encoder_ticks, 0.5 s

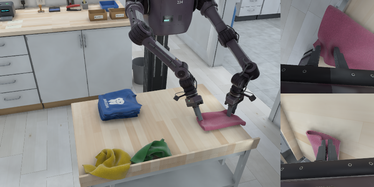R joints 81 13 -125 75 -24 -28 54, 623 -9 824, 61 18 -77, -78 0 -62, 3. L joints 58 10 -36 27 -73 -53 -73, 622 184 818, 0 -1 -100, 42 -91 1, 32. Torso joints 782. Base. Camera 1559 -629 1713, -79 24 -56, 28 96 2
2972,2190,629,2899,1773,1726,2668,3,2709,2160,1641,2358,1221,1443,1220,32,782,0,0,2048

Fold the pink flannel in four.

2975,2193,630,2907,1770,1723,2669,26,2712,2159,1641,2354,1212,1437,1225,35,782,0,0,2048
